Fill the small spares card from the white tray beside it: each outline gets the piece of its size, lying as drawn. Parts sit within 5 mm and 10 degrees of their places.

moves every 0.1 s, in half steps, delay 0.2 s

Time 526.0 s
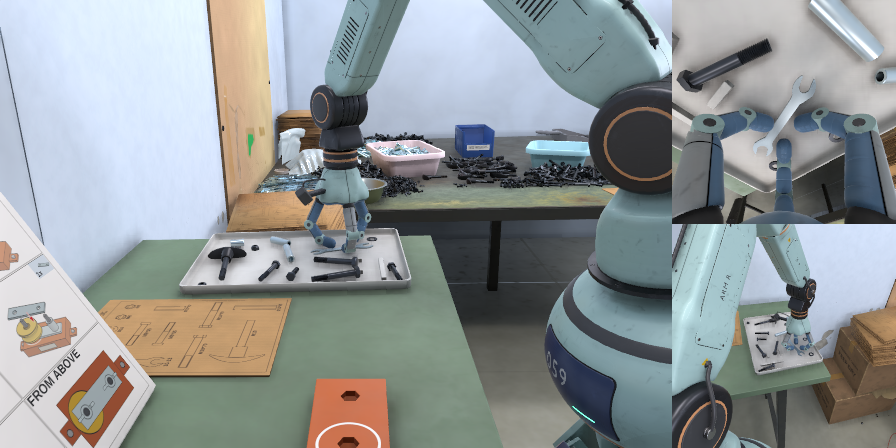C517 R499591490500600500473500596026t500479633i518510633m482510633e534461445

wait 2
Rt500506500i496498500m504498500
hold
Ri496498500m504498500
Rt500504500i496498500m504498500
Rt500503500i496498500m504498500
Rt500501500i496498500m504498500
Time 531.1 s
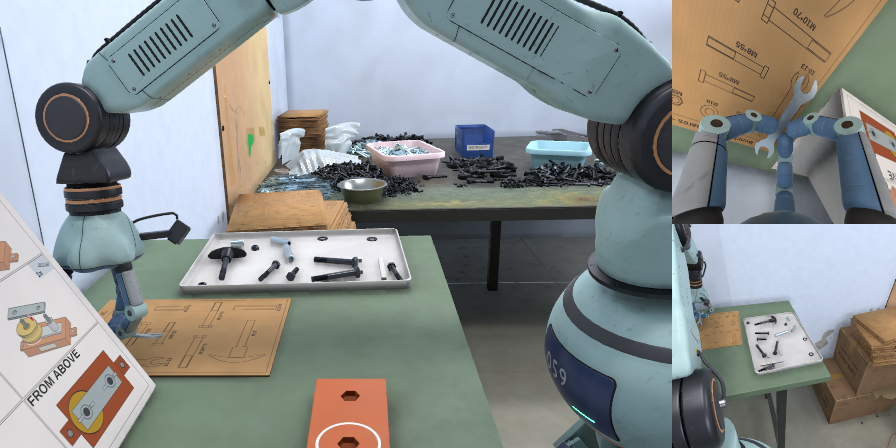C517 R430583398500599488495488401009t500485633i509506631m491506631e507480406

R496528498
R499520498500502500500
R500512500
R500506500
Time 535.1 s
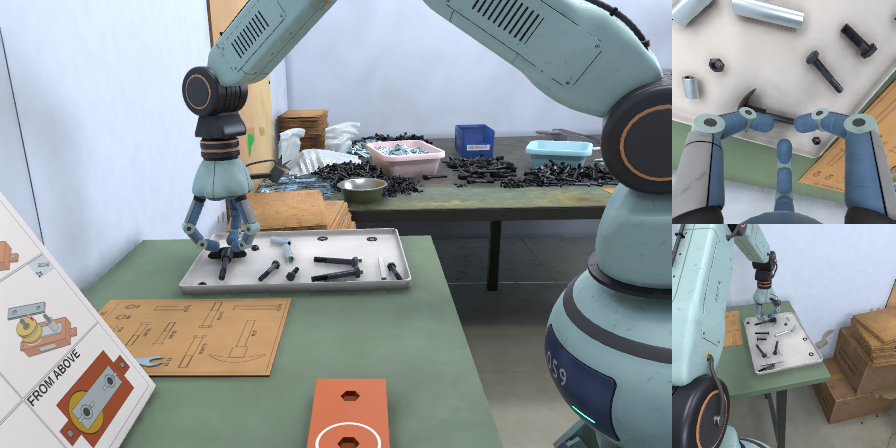C517 R453582472500600497486497401026t500479633i518510632m482511632e517472435

R523506570504502500500
R513504541
R506502518
hold
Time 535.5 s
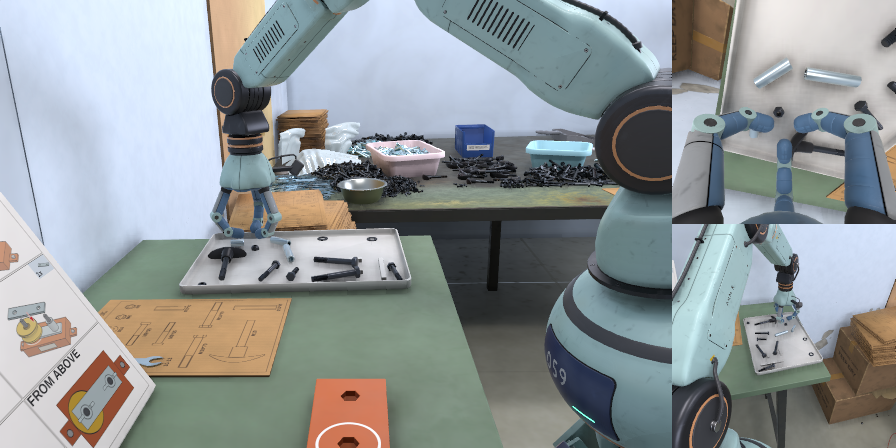C517 R459583490500600499484499401026t500479633i518510632m482511632e519475445

hold
hold
hold
R500512500t500501499i499499499m501499499
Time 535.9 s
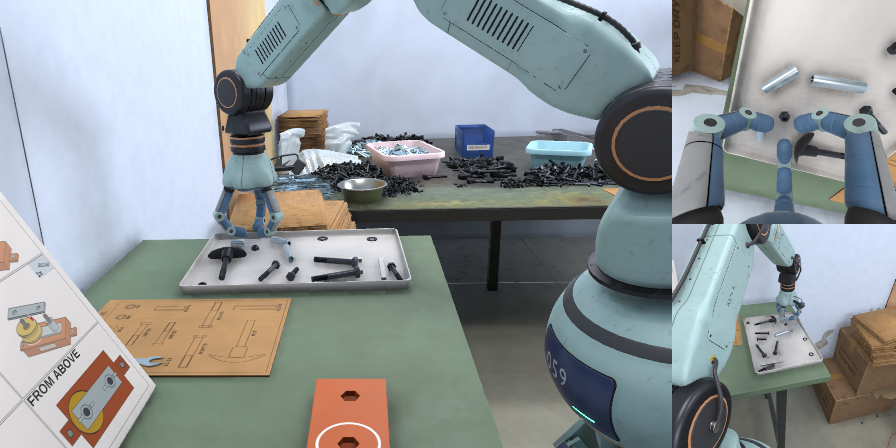C517 R460584492500600499484499401026t500479633i518510632m482511632e519476446

R500524500t500502499i497498499m503498499
R500528500502502499500t500501500i499499500m501499500
R500524500t500502499i498499499m502498499
R500518500t500499501i501501501m499500501
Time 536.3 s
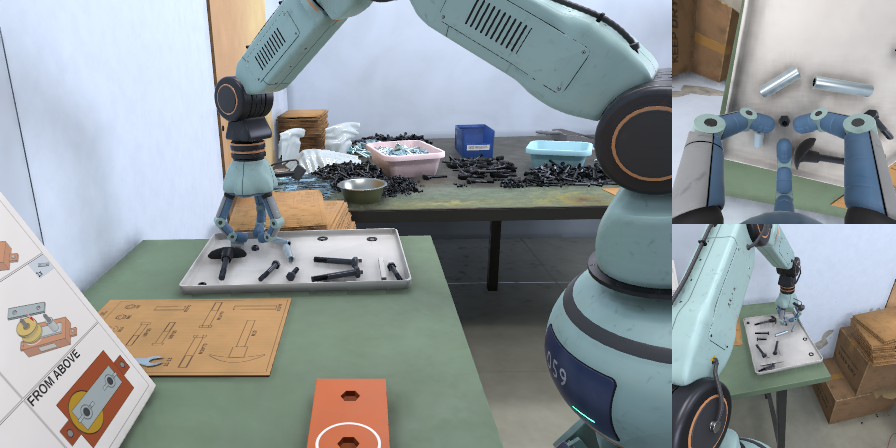C517 R460587492500600500484500401022t500480632i516509631m483510632e519477447

R500512500t500501499i498499499m502499499
Ri498499499m502499499
Rt500500501i501500501m500500501
R500500500
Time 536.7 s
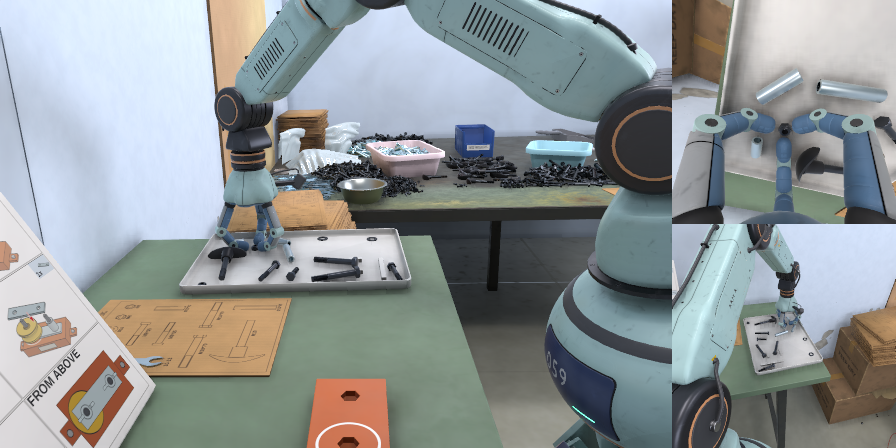C517 R460590492500600500483500401021t500481632i515509631m484509631e518479447

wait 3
Rt500505500i496498500m504498500
hold
Rt500505500i496498500m504497500
Rt500505500i496498500m504497500
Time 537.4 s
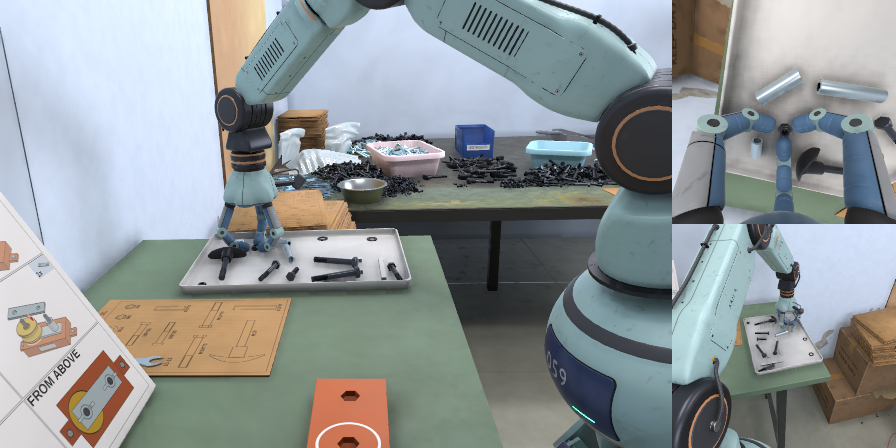C517 R460590492500600500483500401018t500483633i515508633m485508633e518479447

Rt500505500i496498500m504497500
Rt500500499i498499500m501500500
Rt500501498i497498498m503499498
Rt500503497i495497496m505497496
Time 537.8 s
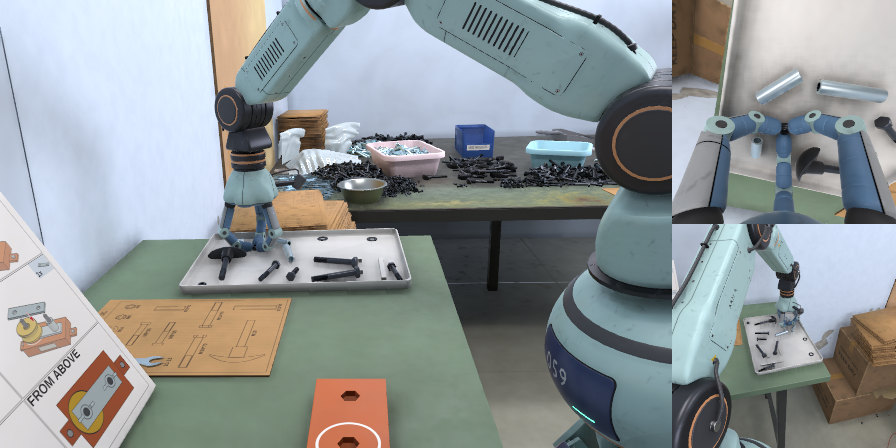C517 R460590492500600500483500401010t500488634i512507633m489506634e518479447

hold
Rt500503498i496498497
Rm504498497
hold
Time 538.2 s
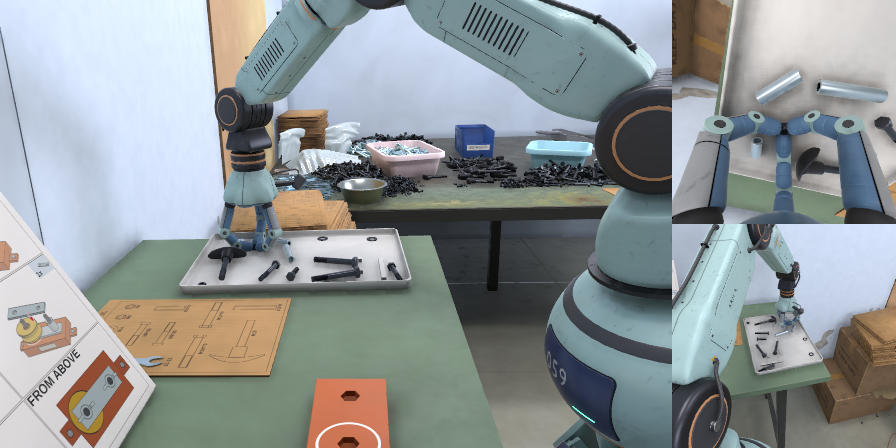C517 R460590492500600500483500401009t500488632i511506632m489506633e518479447

hold
R500494500
R500486500
R500476500
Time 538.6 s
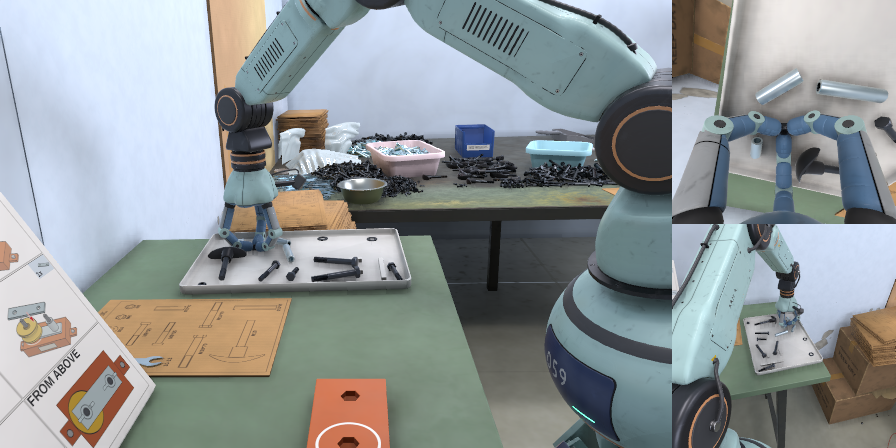C517 R460590492500600500483500401009t500488632i511506632m489506632e518479447

R499470498
R494470490500502500500
R487470478500504500500
R472476454500508500500
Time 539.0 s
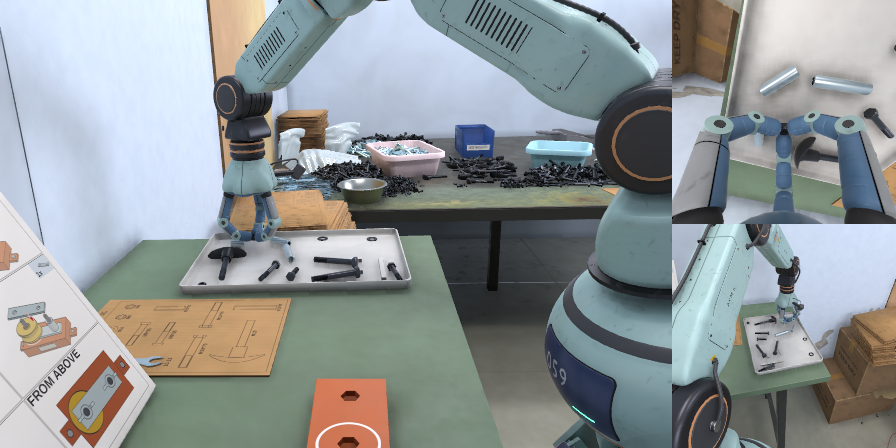C517 R460585491500600500483500401009t500488632i511506632m489506632e519477446

R458482429499512498500
R448488417499516498500
R445494412500516500500
R446500409498516501500
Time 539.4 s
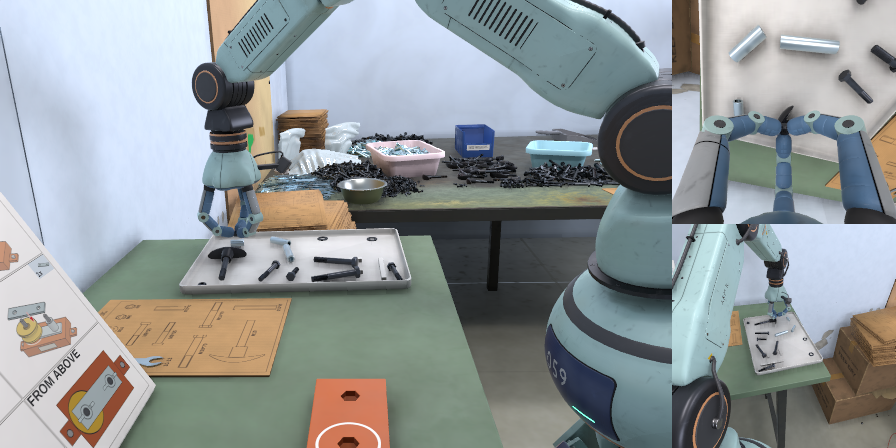C517 R452580479500600500476500403009t500488632i511506632m489506632e518474440

R445502407498518501500
R443504408500518500500
R443506408500516500500
R444508410498516501500
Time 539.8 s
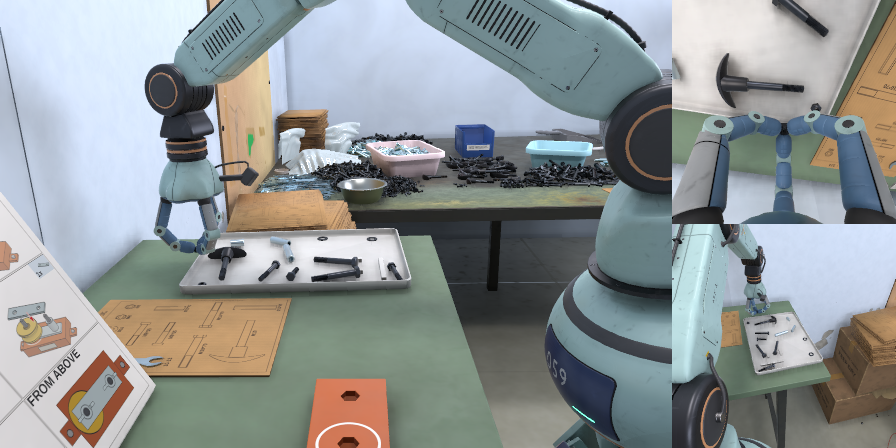C517 R440580459500600500463500407009t500488632i511506632m489506632e513476431

R445510412498516501500
R448512417500516500500
R452514424500514500500
R467518445498510501500
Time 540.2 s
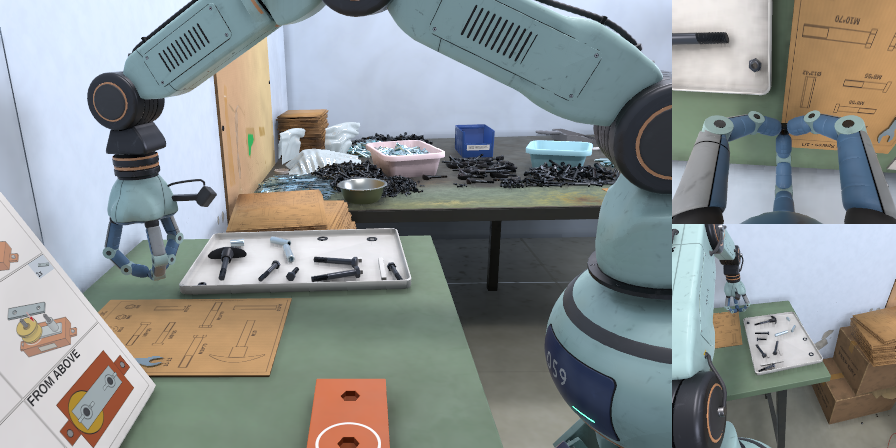C517 R428582439500600500452500412009t500488632i511506632m489506632e507483423

R481520467498506501500
R492522486
R497524495
R500522500
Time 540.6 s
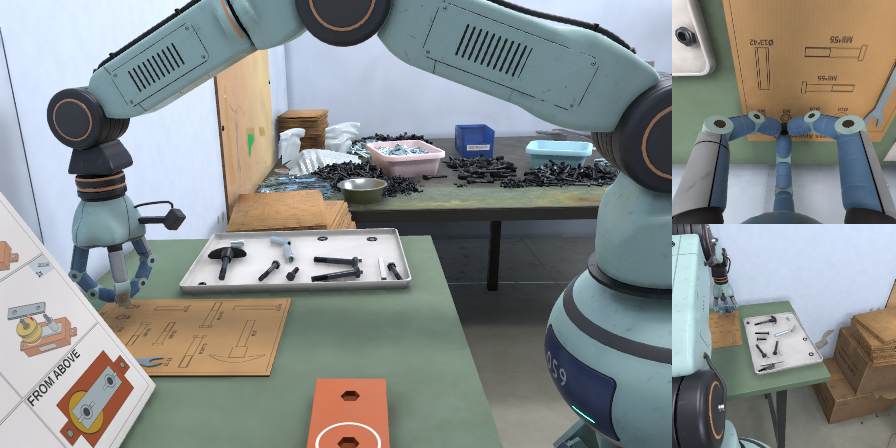C517 R422586429501600500446500416009t500488632i511506632m489506632e502490417

R501518502
R498512501
R498506501
R500502500
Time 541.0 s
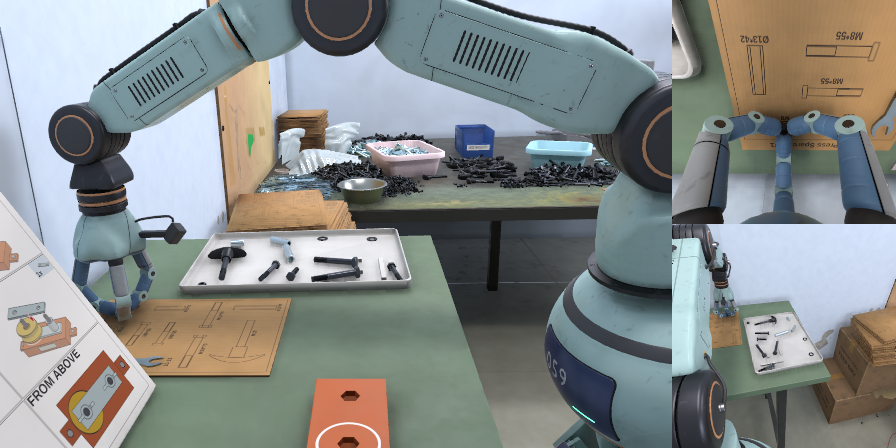C517 R422590429500600500446500416009t500488632i511506632m489506632e501493417

Rt500502499i496498497
hold
hold
hold
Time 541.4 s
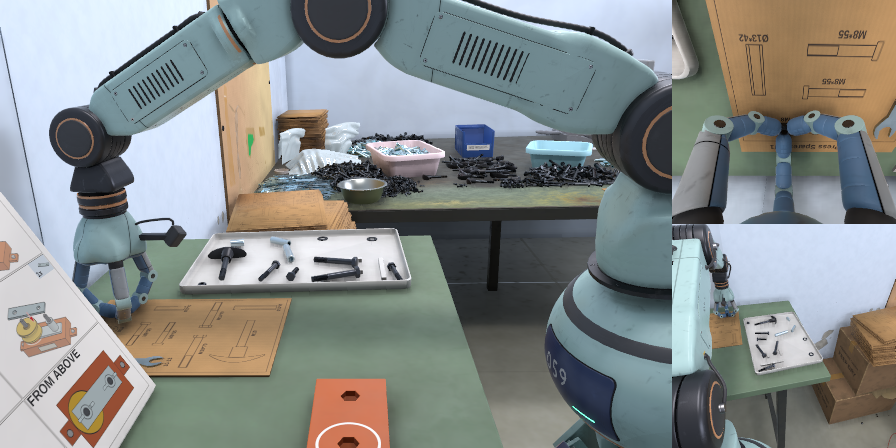C517 R421591429500600500446500416009t500488632i511506632m489506632e501493417

Rt500501500i498499499m502499499
Rt500500499i499500500m501500500
Rt500498500i502501500m498501500
Rt500496500i504502500m496502500
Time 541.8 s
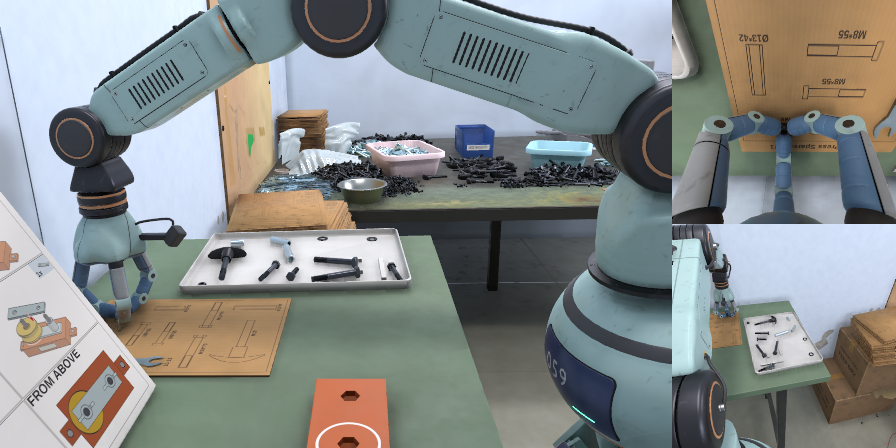C517 R421591429500600500446500416009t500487632i511506632m489506632e501493417

Rt500494500i505503499m495503499
Ri504502500
Ri502501500m497502500
hold
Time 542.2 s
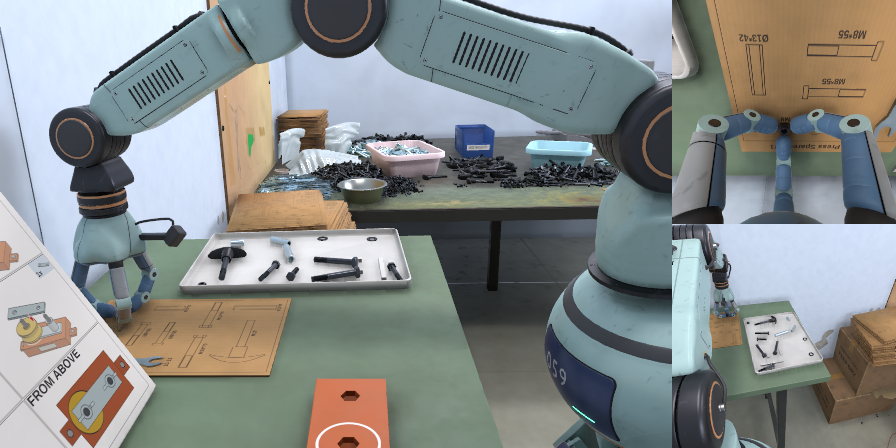C517 R421591429500600500446500416019t500482632i515509632m485508632e501493417

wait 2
R500494500
R500486500
R500476500
R501470502
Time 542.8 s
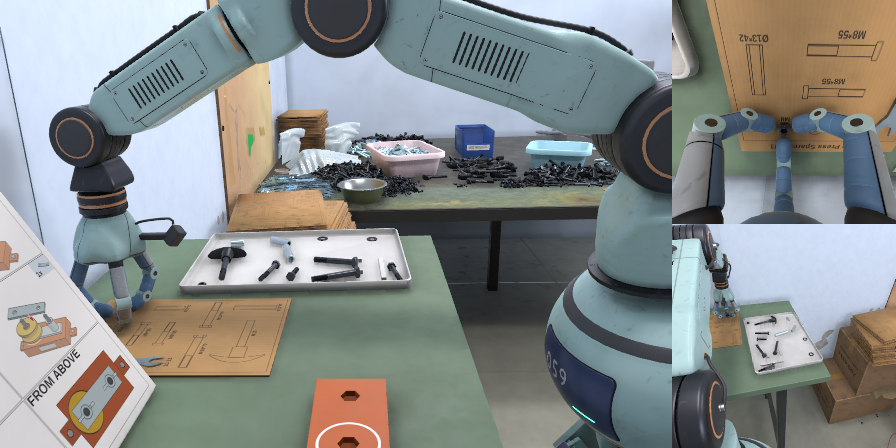C517 R421590429500600500446500416022t500481632i516509632m483509632e501493417

R511466510497494502500
R525466522493484504500
R550472549486466508500
R572486571477452512500
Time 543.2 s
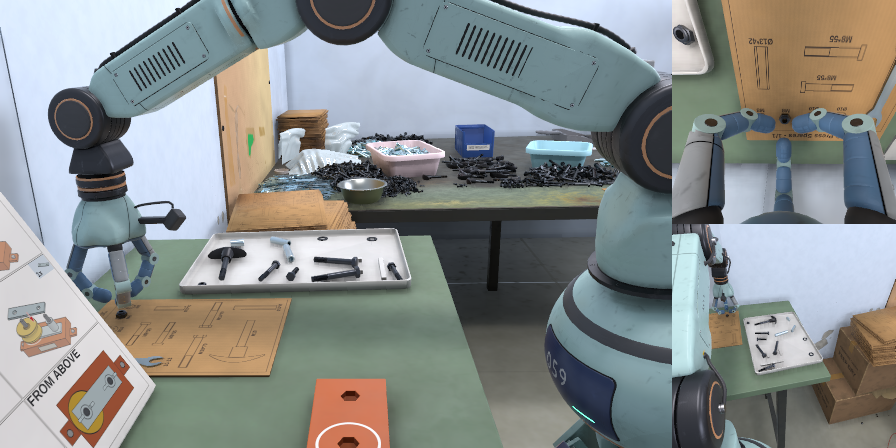C517 R422584429499600499447499415022t500481632i516509632m483509632e503489418

R583498581473446509500
R578508577475446508500
R557512557480460505500
R532510534488476503500
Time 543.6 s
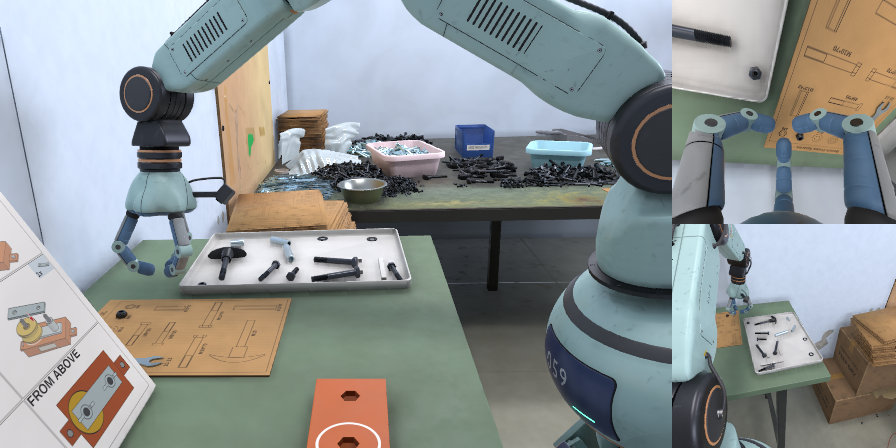C517 R436581443495598483477483404022t500481632i516509632m483509632e511477428

R514506512495488499500
R504502502499496498500
hold
hold
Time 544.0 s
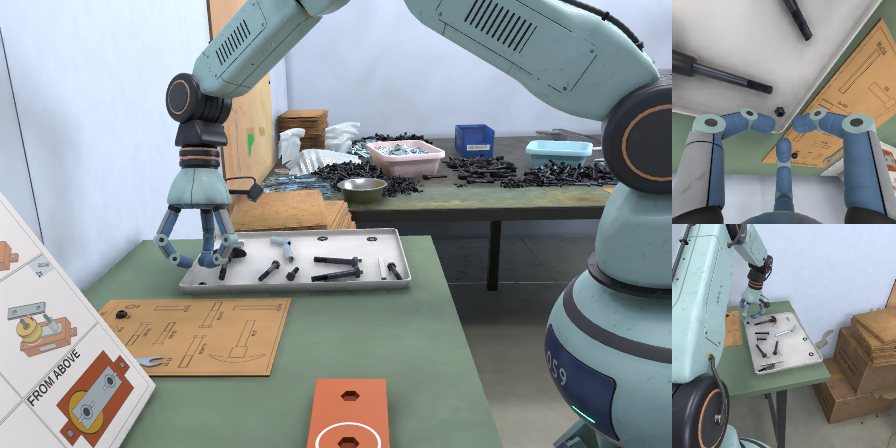C517 R445582451498596472498472404022t500481632i516509632m483509632e513477435

hold
R500514500t500502500i499500500m501499500
R500526500t500504499i496498498m504498498
R502528499t500501500i499500500m501500500
R502524499t500503499i497498499m503498499
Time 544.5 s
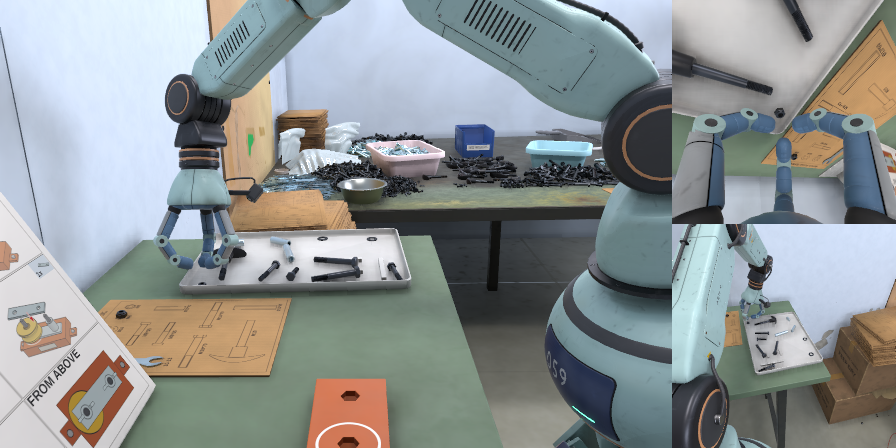C517 R445584451498596472499472404022t500481632i516509632m483509632e513478435

R500520500t500500501i500500501m500500501
R500514500t500502499i497498499m503498499
Rt500499501i501501501m499501501
hold
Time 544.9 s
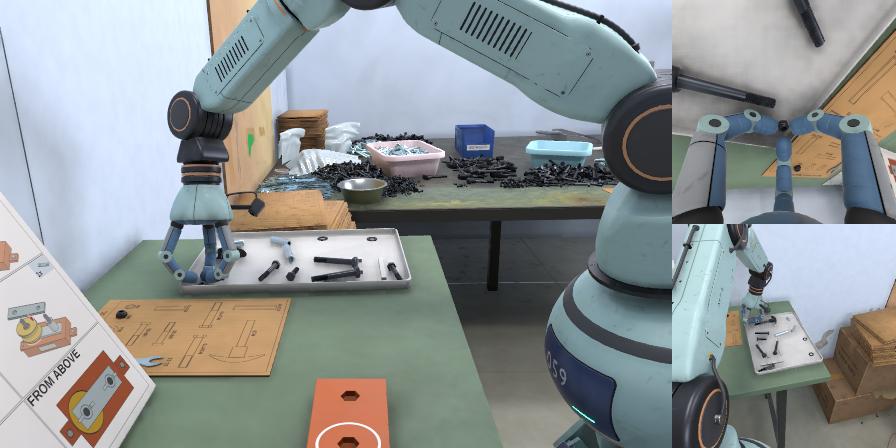C517 R445589451498596472499472404016t500484632i514508631m486508631e512481436

hold
Rt500498502
Rt500497501
Rt500497501
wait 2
Rt500504501i496498500m504498500
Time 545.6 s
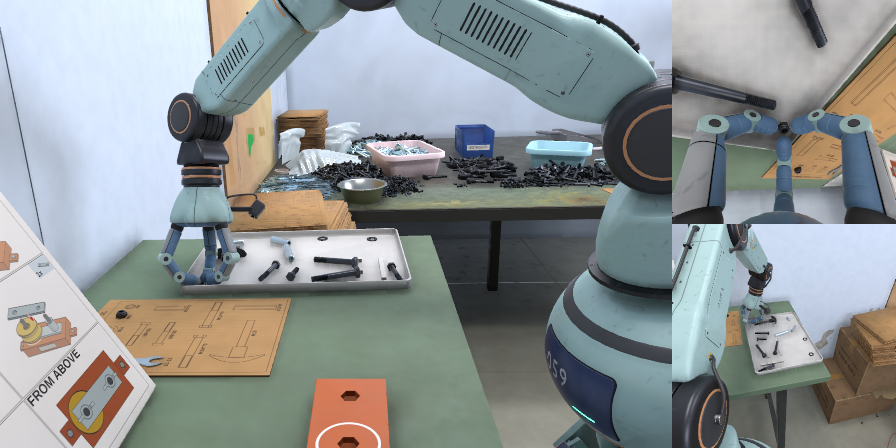C517 R445589451498596473499473404018t500484632i514509632m485509632e512481436

hold
Rt500505500i496498500m504498500
Rt500505500i496497500m504497500
Rt500504500i496497500m504497500
Rt500499500i500499500m501499500
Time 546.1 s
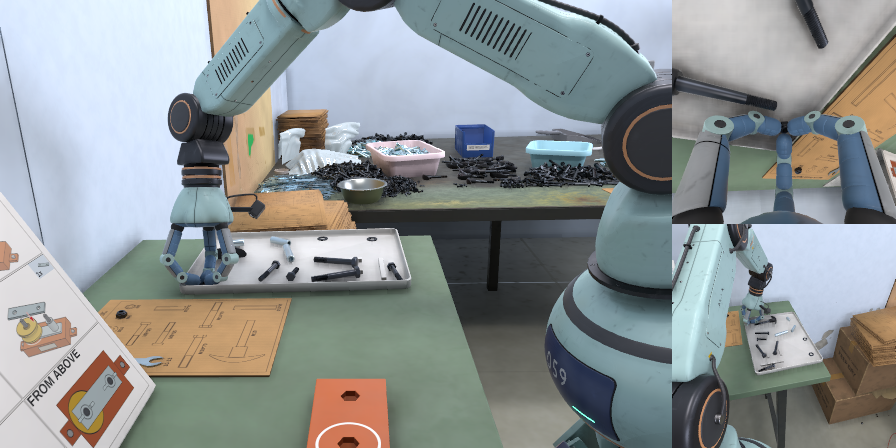C517 R445590451498596473499472404009t500488632i511507632m489507632e512481436

Rt500501498i497498497m503498497
Rt500503497i495497496m505497495
Ri495498497
Rt500503498m504497497
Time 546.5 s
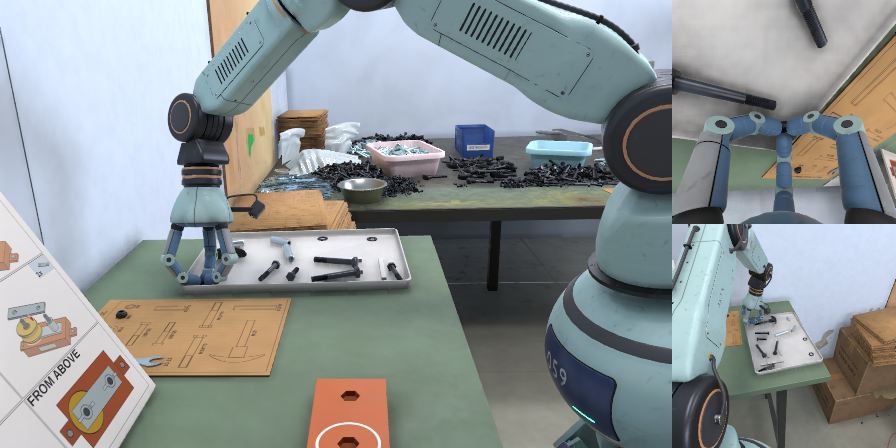C517 R445590451498596472499472404008t500488632i511506632m489506633e512481436

hold
hold
R500494500
R500486500
R500478500
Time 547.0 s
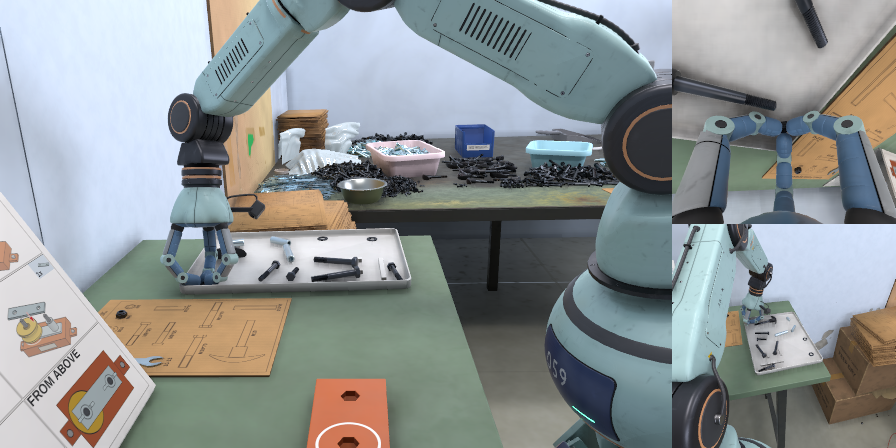C517 R445590451498596472499472404008t500489632i511506632m489506633e511481436

R496472498
R481466488500512500500
R459468473500530500500
R425482452500554500500
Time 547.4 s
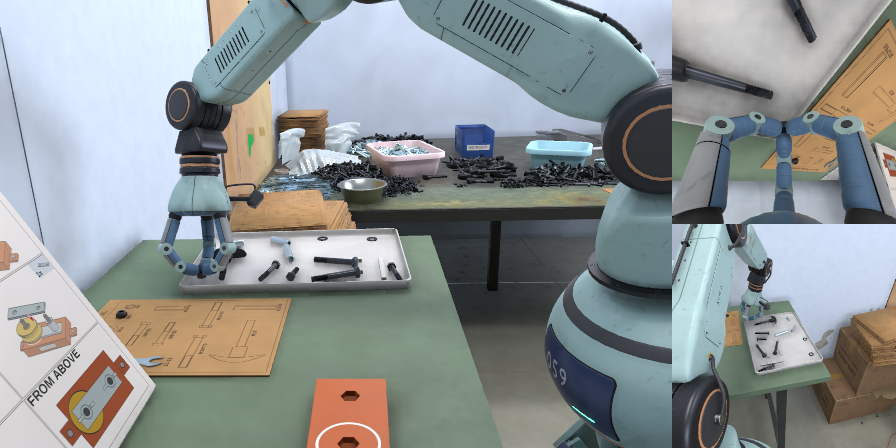C517 R445585451498596472499472404008t500489632i510506632m489506633e513479435

R403500439499568498500
R416516445499558498500
R442526465500542500500
R472528484499522503500
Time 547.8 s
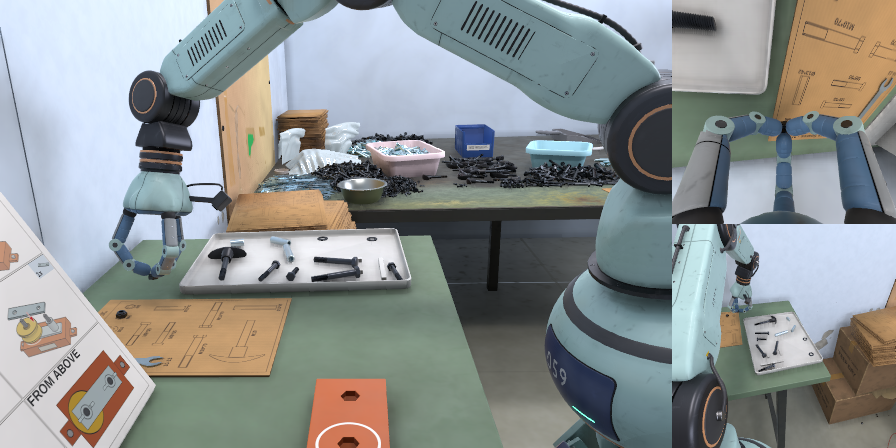C517 R428582440488596475460473413008t500489632i510506632m489506633e510481430

R492526495
R500522500
R500518500
R500512500
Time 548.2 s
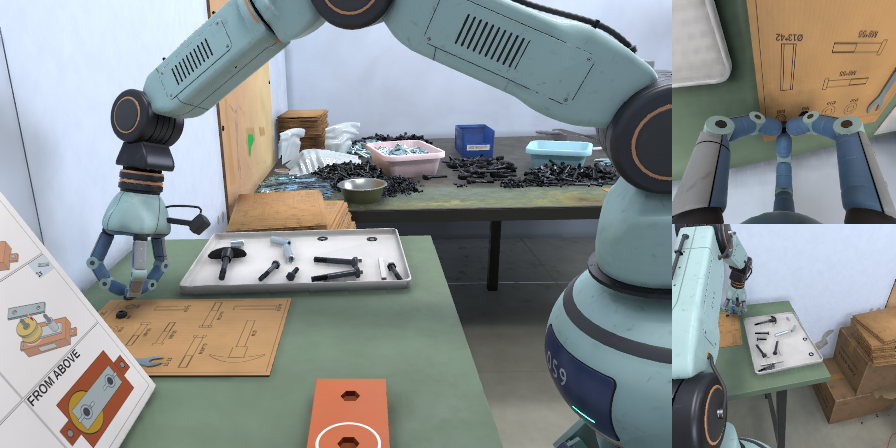C517 R422587437484596477448472419008t500489632i510506632m489506633e506486428

R500508500
hold
hold
hold
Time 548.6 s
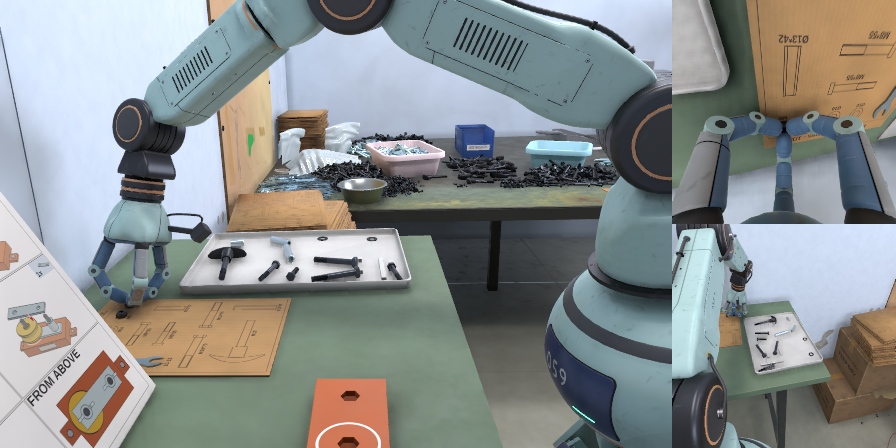C517 R422590436484596477448472419008t500489632i510506632m489506633e505487428

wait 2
Rt500501499i498499498m502498498
Rt500499500i499500500m501500500
Rt500498500i502501500m498501500
Rt500495500i504502500m496502500
hold
Ri503502500
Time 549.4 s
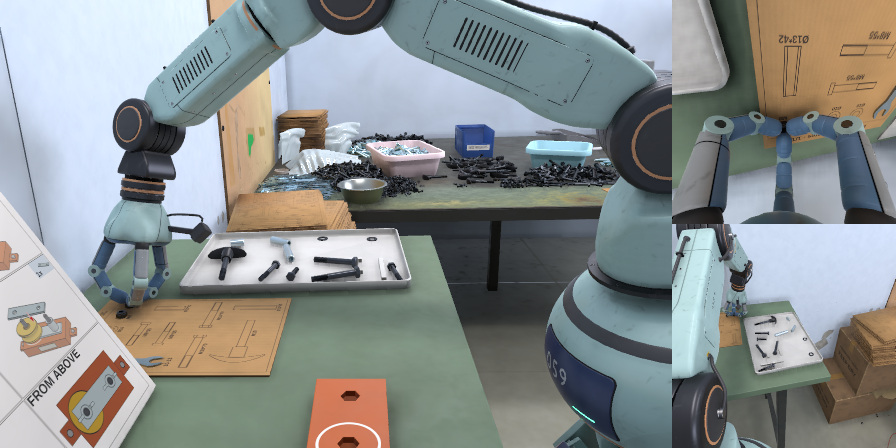C517 R422590436484596477448472419008t500488632i510506632m489506633e505487428

hold
hold
Rt500499501
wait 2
R500492500
R500486500
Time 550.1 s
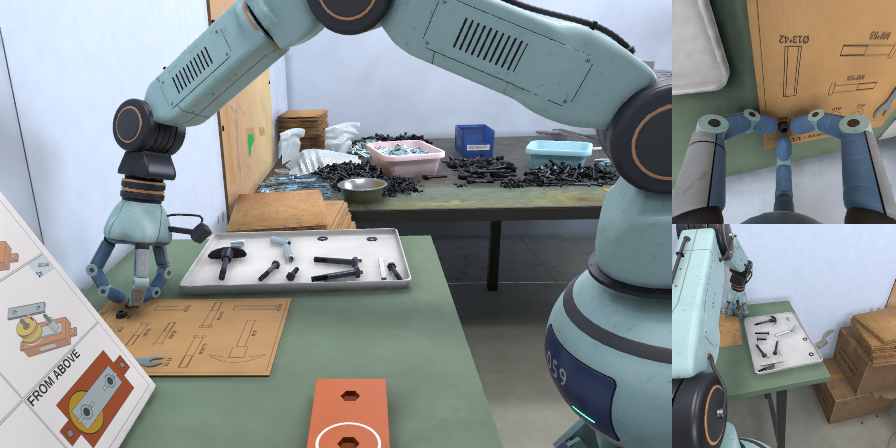C517 R422590436484596477448472419018t500483632i514508632m485508633e505487428

R500478500
R501472502
R506468510502496499500
R514468524505490497500
